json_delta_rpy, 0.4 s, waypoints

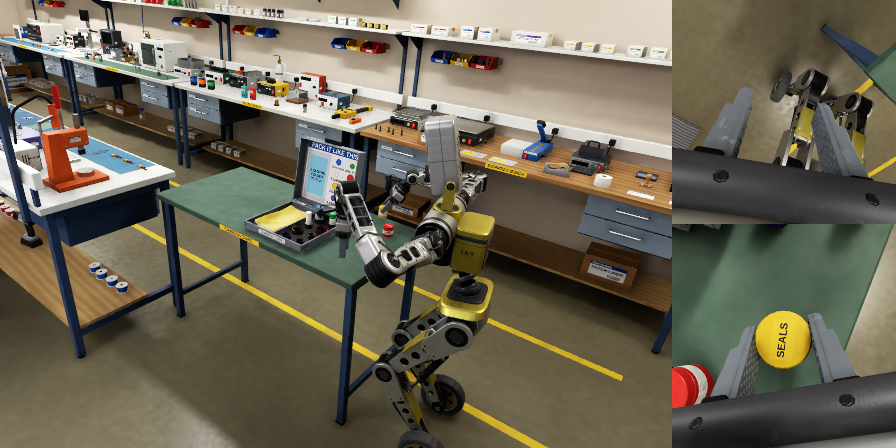R 413 -417 76, 54 19 -82, 33 -94 0, 40. L 290 339 252, 0 0 -100, 26 -97 0, 51. Base. Camera -231 1607 1019, 36 -82 -44, -90 -42 5

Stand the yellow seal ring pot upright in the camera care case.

{"right": {"position": {"x": 42.0, "y": 149.8, "z": 21.5}, "rotation": {"roll": 0.1, "pitch": 0.1, "yaw": -9.6}, "grip": 0.28}, "left": {"position": {"x": 0.1, "y": 0.2, "z": -0.5}}}
